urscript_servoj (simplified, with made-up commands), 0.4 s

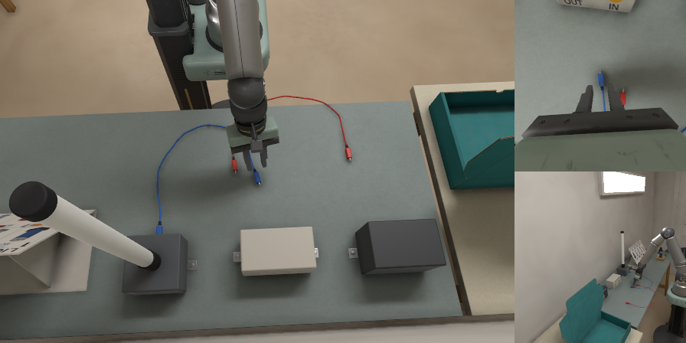R joints 89 18 4 136 7 8 -14, 83 -415 58, 6 -32 -95, -98 -20 0, 27. Torso joints 495. Base. Camera 70 -764 857, 2 38 -93, 100 -5 0
servoj([1.5497, 0.3111, 0.0673, 2.3717, 0.1250, 0.1327, -0.2457])
rq_move(193)
set_torso([0.495])
set_base([0.000, 0.000, 0.0000])

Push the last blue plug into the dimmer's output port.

servoj([1.6260, 0.3614, 0.1356, 2.3645, 0.1256, 0.0864, -0.3002])
